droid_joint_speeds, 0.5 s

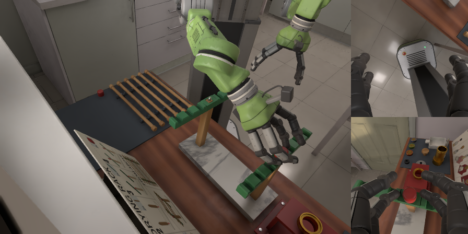R joints -4 -9 87 22 67 -79 58, 649 3 252, 46 67 -58, 81 -58 -4, 39, tips 18 -27 147, 18 27 147, -18 26 146, -18 -26 146. L joints -19 -66 86 102 118 158 -154, 301 96 213, 6 -12 -99, -30 -95 10, 126, tips 18 74 147, 18 -74 147, -18 -74 147, -18 74 147. Torso joints 737. Base. Camera 947 -265 652, -69 4 -72, 0 100 5

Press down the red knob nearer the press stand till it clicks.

[0.01, 0.02, 0.07, -0.01, 0.01, -0.08, 0.09, 0.69, 0.000, 0.000, 0.000, 0.000, 0.000, 0.000, 0.000, 0.000, 0.000, 0.000, 0.000, 0.000, 0.00, 0.00, 0.00, 0.00, 0.00, 0.00, 0.00, 0.00, 0.000, 0.000, 0.000, 0.000, 0.000, 0.000, 0.000, 0.000, 0.000, 0.000, 0.000, 0.000, 0.000, 0.000, 0.000, 0.000]
